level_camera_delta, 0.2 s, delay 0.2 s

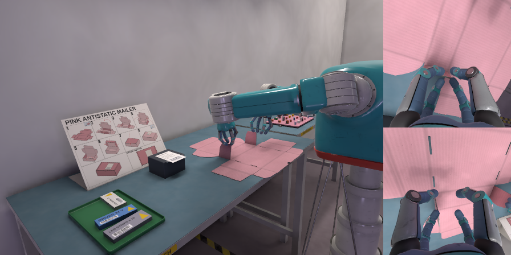R 331 391 1269, -24 96 -16, -97 -25 0, 48, tips 0 -31 123, 31 0 123, 0 31 123, -31 0 123. L 157 396 1142, 19 97 17, 90 -25 36, 19, tips 0 17 123, 15 0 123, 0 -16 123, -15 0 124. Base. Camera 1282, -1 27 96, 100 5 0

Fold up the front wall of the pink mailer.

R531495384527502497501t500500500i501500500m500501500r500500500 L540499508462433500481t500492497i488500495m500512495r513500494 B500500500
